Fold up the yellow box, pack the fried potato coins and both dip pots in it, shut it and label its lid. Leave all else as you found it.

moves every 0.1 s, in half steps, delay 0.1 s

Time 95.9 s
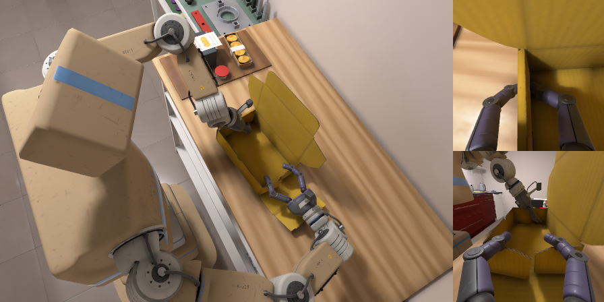C564 R556716337443507582582501557056t500462646i500535646e547682249 L534730390547580538557505418003t500508642i500488644e478639397

L497496499476502483500
L497496499474500484500
L497498499474500484500
L498498496476500483500
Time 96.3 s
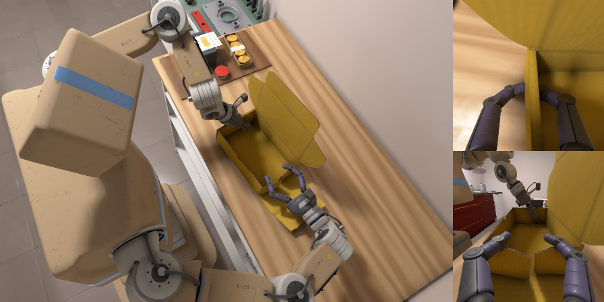C564 R556716337443507582582501557056t500462646i500535646e547682249 L533730391556579525557486419003t500509643i500489644e474639407

L498496496483500488500
Lt500480488
L501496493506500504500
L503498492520500513500
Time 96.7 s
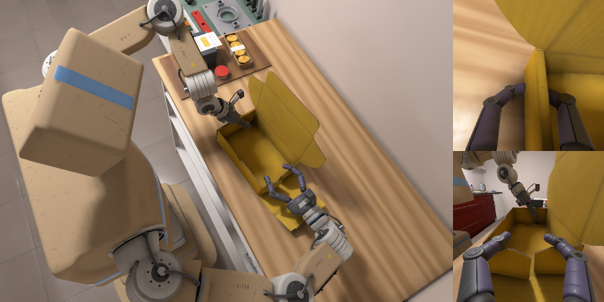C564 R556716337443508582582501557056t500462646i500535646e547682249 L533730391560578519556476421003t500510644i500490644e471641415

L504498489527500518500
L502498490527500518500
L501498493517500512500
hold
